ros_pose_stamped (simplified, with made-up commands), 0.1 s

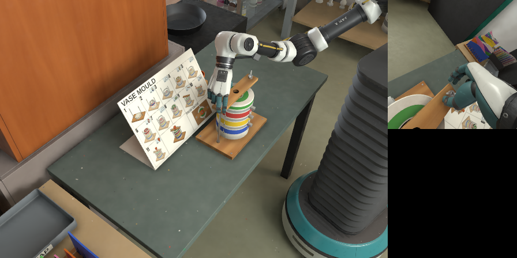R 589 -349 229, 0 0 -100, 79 61 -1, 39, tips 17 17 125, 23 71 125, 7 71 125, -10 40 66, -22 39 59. Base. Camera 1291 367 1148, -43 -54 -72, -79 62 0
pose: {position: {x: 0.5887, y: -0.3492, z: 0.2294}, orientation: {x: -0.442, y: -0.897, z: 0.002, w: 0.002}}
gripper: {position: 0.0391}
thumb: {thumb_x: 0.0174, thumb_y: 0.0166, thumb_z: 0.1246}
index: {index_x: 0.0235, index_y: 0.0707, index_z: 0.1254}
middle: {middle_x: 0.0065, middle_y: 0.0706, middle_z: 0.1252}
ring: {ring_x: -0.0097, ring_y: 0.0401, ring_z: 0.0659}
little: {little_x: -0.0216, little_y: 0.0393, little_z: 0.0590}
base: {forward: 0.0000, left: 0.0000, turn_left: 0.000}

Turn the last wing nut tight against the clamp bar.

pose: {position: {x: 0.5865, y: -0.3627, z: 0.2283}, orientation: {x: -0.446, y: -0.895, z: 0.002, w: 0.002}}
gripper: {position: 0.0274}
thumb: {thumb_x: 0.0154, thumb_y: 0.0295, thumb_z: 0.1226}
index: {index_x: 0.0235, index_y: 0.0657, index_z: 0.1244}
middle: {middle_x: 0.0065, middle_y: 0.0656, middle_z: 0.1242}
ring: {ring_x: -0.0097, ring_y: 0.0401, ring_z: 0.0639}
little: {little_x: -0.0213, little_y: 0.0393, little_z: 0.0584}
base: {forward: 0.0001, left: -0.0001, turn_left: 0.000}
